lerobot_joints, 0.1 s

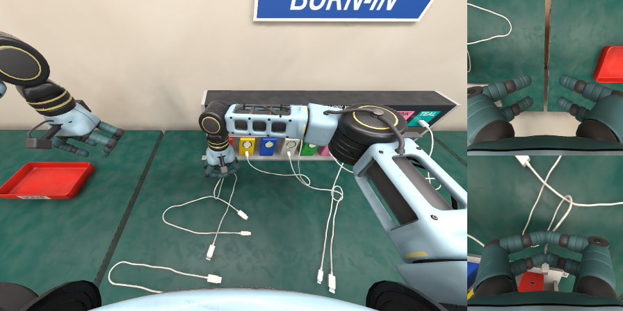R joints 92 7 -98 83 99 -86 -27, 424 39 65, -11 -3 -99, -22 98 -1, 0, tips 19 -4 108, 19 5 108, -19 6 109, -19 -5 109. L joints 134 77 -117 114 105 -101 -54, 400 347 211, 0 0 -100, -1 100 0, 34, tips 19 25 110, 19 -25 109, -19 -25 109, -19 25 110. Torso joints 626. Base. Head 0 50. Camera 130 2 522, 64 0 -77, 0 -100 0
{"right_j1.pos": 92.1, "right_j2.pos": 6.9, "right_j3.pos": -97.5, "right_j4.pos": 83.2, "right_j5.pos": 98.7, "right_j6.pos": -86.3, "right_j7.pos": -27.0, "right_grip.pos": 0, "right_thumb_x.pos": 18.6, "right_thumb_y.pos": -4.0, "right_thumb_z.pos": 107.5, "right_index_x.pos": 18.6, "right_index_y.pos": 5.0, "right_index_z.pos": 108.2, "right_middle_x.pos": -18.6, "right_middle_y.pos": 5.6, "right_middle_z.pos": 108.8, "right_ring_x.pos": -18.6, "right_ring_y.pos": -5.4, "right_ring_z.pos": 108.8, "left_j1.pos": 134.2, "left_j2.pos": 76.9, "left_j3.pos": -116.7, "left_j4.pos": 113.7, "left_j5.pos": 105.1, "left_j6.pos": -101.3, "left_j7.pos": -53.6, "left_grip.pos": 30, "left_thumb_x.pos": 18.6, "left_thumb_y.pos": 25.0, "left_thumb_z.pos": 109.6, "left_index_x.pos": 18.6, "left_index_y.pos": -24.9, "left_index_z.pos": 109.5, "left_middle_x.pos": -18.6, "left_middle_y.pos": -25.2, "left_middle_z.pos": 109.4, "left_ring_x.pos": -18.6, "left_ring_y.pos": 25.2, "left_ring_z.pos": 109.5, "t1.pos": 626.2, "forward.pos": 0.0, "left.pos": 0.0, "turn_left.pos": 0.0, "pan.pos": 0.0, "tilt.pos": 50.1}

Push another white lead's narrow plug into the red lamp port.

{"right_j1.pos": 89.8, "right_j2.pos": 5.0, "right_j3.pos": -98.5, "right_j4.pos": 72.6, "right_j5.pos": 98.3, "right_j6.pos": -84.8, "right_j7.pos": -23.7, "right_grip.pos": 0, "right_thumb_x.pos": 18.6, "right_thumb_y.pos": 9.9, "right_thumb_z.pos": 94.7, "right_index_x.pos": 18.6, "right_index_y.pos": -15.0, "right_index_z.pos": 86.2, "right_middle_x.pos": -18.6, "right_middle_y.pos": -15.4, "right_middle_z.pos": 85.6, "right_ring_x.pos": -18.6, "right_ring_y.pos": 15.5, "right_ring_z.pos": 85.6, "left_j1.pos": 134.1, "left_j2.pos": 76.9, "left_j3.pos": -116.7, "left_j4.pos": 113.8, "left_j5.pos": 105.1, "left_j6.pos": -101.3, "left_j7.pos": -53.6, "left_grip.pos": 30, "left_thumb_x.pos": 18.6, "left_thumb_y.pos": 24.9, "left_thumb_z.pos": 109.9, "left_index_x.pos": 18.6, "left_index_y.pos": -25.4, "left_index_z.pos": 109.9, "left_middle_x.pos": -18.6, "left_middle_y.pos": -25.5, "left_middle_z.pos": 109.4, "left_ring_x.pos": -18.6, "left_ring_y.pos": 25.5, "left_ring_z.pos": 109.5, "t1.pos": 626.3, "forward.pos": 0.0, "left.pos": -0.2, "turn_left.pos": 0.0, "pan.pos": 0.0, "tilt.pos": 50.0}
